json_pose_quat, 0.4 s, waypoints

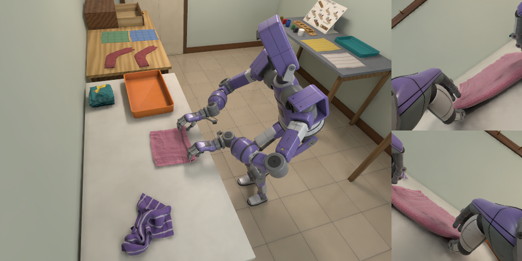R 613 -106 27, 58 5 -81, 81 8 59, 27, tips 15 26 124, 21 68 125, 4 68 125, -13 68 122. L 612 100 27, 59 0 -81, -81 0 -59, 27, tips 15 -26 124, 21 -68 126, 4 -68 125, -12 -68 121. Base. Camera 867 860 1034, -23 -66 -71, -96 28 5
{"right": {"position": [0.613, -0.106, 0.027], "rotation": [0.209, 0.641, 0.703, 0.227], "gripper": 0.027, "thumb": [0.015, 0.026, 0.124], "index": [0.021, 0.068, 0.125], "middle": [0.004, 0.068, 0.125], "ring": [-0.013, 0.068, 0.122]}, "left": {"position": [0.612, 0.100, 0.027], "rotation": [0.218, -0.671, 0.674, -0.218], "gripper": 0.027, "thumb": [0.015, -0.026, 0.124], "index": [0.021, -0.068, 0.126], "middle": [0.004, -0.068, 0.125], "ring": [-0.012, -0.068, 0.121]}, "base": [0.000, 0.000, 0.000]}

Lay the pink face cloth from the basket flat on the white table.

{"right": {"position": [0.598, -0.106, 0.027], "rotation": [0.203, 0.640, 0.707, 0.222], "index": [0.021, 0.069, 0.125], "middle": [0.005, 0.068, 0.126]}, "left": {"position": [0.597, 0.100, 0.027], "rotation": [0.214, -0.673, 0.674, -0.216], "gripper": 0.028, "middle": [0.004, -0.067, 0.125], "ring": [-0.013, -0.068, 0.122]}}
